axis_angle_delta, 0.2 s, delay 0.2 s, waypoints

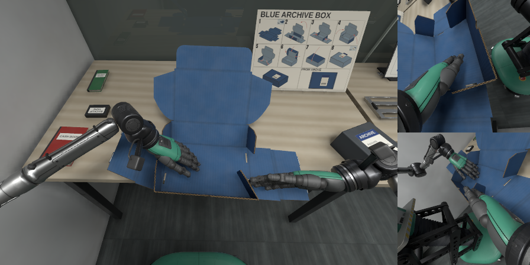R 244 -194 864, -74 59 -33, 67 69 -27, 29, tips 55 104 74, 27 144 97, 4 153 103, -18 145 97, -40 123 85. L 384 104 782, -13 26 -96, -19 94 28, 29, tips 55 -104 74, 27 -143 97, 5 -153 102, -17 -145 98, -40 -123 85. Base. Head 0 45. Camera 131 0 1292, 62 0 -79, 0 -100 0

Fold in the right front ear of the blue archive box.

right position: -1.6 3.5 -2.4; rotation: -0.25 -0.80 0.55 7.7; gripper: 2.9; thumb: 0.1 -0.1 0.0; index: 0.0 -0.1 0.1; middle: 0.2 0.1 -0.1; ring: 0.0 0.0 0.0; little: 0.0 0.1 0.0
left position: -0.3 0.8 -1.1; rotation: 0.91 0.41 0.08 5.6; gripper: 1.5; thumb: 0.1 0.0 0.0; index: 0.0 0.0 0.0; middle: -0.4 2.0 1.7; ring: 0.0 0.0 0.0; little: 0.0 0.0 0.0
base: 0.0 0.0 0.1
head: 0.2 -0.1
